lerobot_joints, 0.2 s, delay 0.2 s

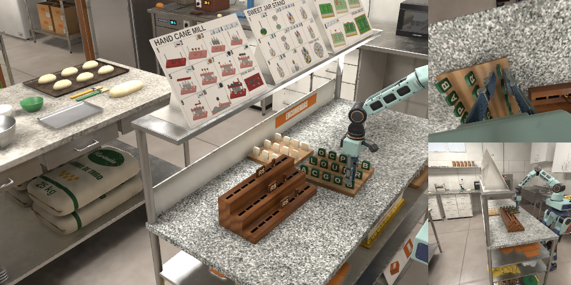R joints 67 53 52 106 -56 50 11, 456 -224 68, 1 0 -100, -6 100 0, 24. Torso joints 435. Base. Camera -120 1228 1046, 58 -66 -48, -76 -65 -4
{"j1.pos": 66.5, "j2.pos": 53.4, "j3.pos": 52.2, "j4.pos": 106.4, "j5.pos": -55.7, "j6.pos": 49.8, "j7.pos": 10.8, "grip.pos": 18, "t1.pos": 434.8, "forward.pos": 0.0, "left.pos": 0.0, "turn_left.pos": 0.0}

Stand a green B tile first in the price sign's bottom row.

{"j1.pos": 66.3, "j2.pos": 54.1, "j3.pos": 51.7, "j4.pos": 106.4, "j5.pos": -56.5, "j6.pos": 49.4, "j7.pos": 11.7, "grip.pos": 18, "t1.pos": 434.7, "forward.pos": 0.0, "left.pos": 0.1, "turn_left.pos": 0.0}
